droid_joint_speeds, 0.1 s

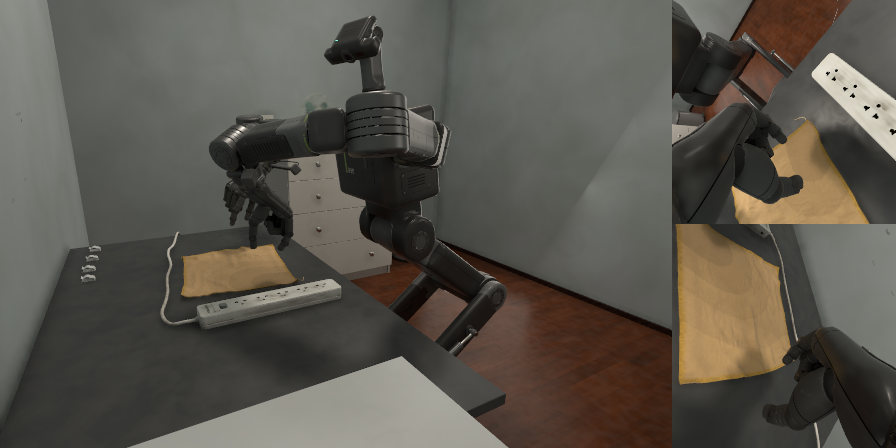R joints 106 53 -104 141 -137 68 -128, 412 -129 838, 23 -19 -96, 74 67 5, 37, tips 15 11 125, 15 83 126, 6 44 75, -10 40 66, -21 39 59. L joints 111 39 -105 101 -57 90 49, 424 151 846, 18 -19 -96, 98 -8 20, 28, tips 15 -17 125, 15 -77 126, 6 -44 74, -10 -40 66, -21 -39 60. Torso joints 182. Camera 676 952 1118, -45 -85 -26, -89 46 0

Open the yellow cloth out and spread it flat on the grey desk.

[0.19, 0.37, 0.14, 0.03, 0.32, -0.07, -0.11, 0.38, 0.000, -0.039, 0.001, -0.001, 0.050, -0.004, 0.000, 0.000, 0.000, 0.000, 0.000, 0.000, 0.000, 0.000, 0.000, 0.16, 0.57, 0.08, 0.19, 0.07, -0.07, 0.23, 0.46, 0.000, 0.055, 0.001, 0.000, -0.053, 0.001, 0.000, 0.000, 0.000, 0.000, 0.000, 0.000, 0.000, 0.000, 0.000, 0.000]
